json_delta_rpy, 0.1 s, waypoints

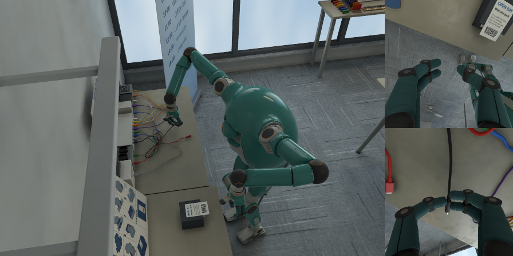R 310 -439 783, -8 -5 -100, 50 -86 0, 4, tips 0 -12 129, 12 9 130, -12 9 131. L 361 405 986, 1 -5 -100, 1 -100 5, 30, tips 0 24 145, 12 -23 146, -12 -23 146. Base. Camera 841 1135 2312, -28 -67 -69, -90 42 -5

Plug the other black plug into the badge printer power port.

{"right": {"position": {"x": 0.2, "y": 0.1, "z": 10.3}, "rotation": {"roll": 0.0, "pitch": 0.4, "yaw": 0.0}, "grip": 0.00, "thumb": {"thumb_x": 0.0, "thumb_y": 6.0, "thumb_z": -3.4}, "index": {"index_x": 0.0, "index_y": -3.8, "index_z": -1.9}, "middle": {"middle_x": 0.0, "middle_y": -6.3, "middle_z": -3.2}}, "left": {"position": {"x": -0.2, "y": -1.0, "z": -0.3}, "rotation": {"roll": -0.4, "pitch": -0.1, "yaw": 0.0}, "thumb": {"thumb_x": 0.0, "thumb_y": -0.2, "thumb_z": 0.0}, "index": {"index_x": 0.0, "index_y": -0.1, "index_z": -0.1}, "middle": {"middle_x": 0.0, "middle_y": -0.7, "middle_z": -0.1}}, "base": {"forward": 0.3, "left": 0.2, "turn_left": 0.0}}
